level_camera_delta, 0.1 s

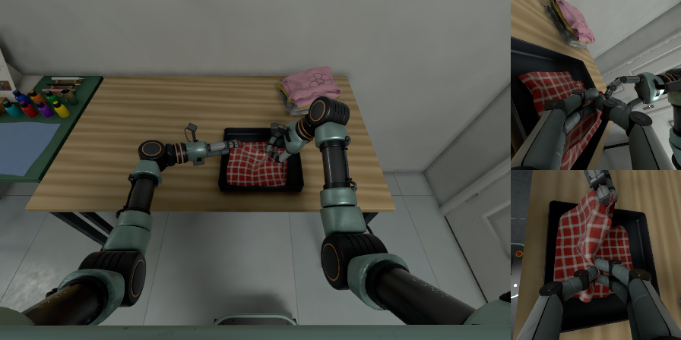R 52 577 480, -50 84 21, 1 -24 97, 0, tips 0 -5 142, 12 7 145, -12 6 144. L -65 565 496, 91 20 36, 37 -80 -48, 0, tips 0 5 143, 12 -4 145, -12 -6 145. Base. Head 0 54. Camera 1478, 0 81 58, 100 0 0

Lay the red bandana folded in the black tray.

R501506508504500500500t500518489i500483492m500485492 L500508510493496501501t500480488i500517491m500517491 B500500500 E500500
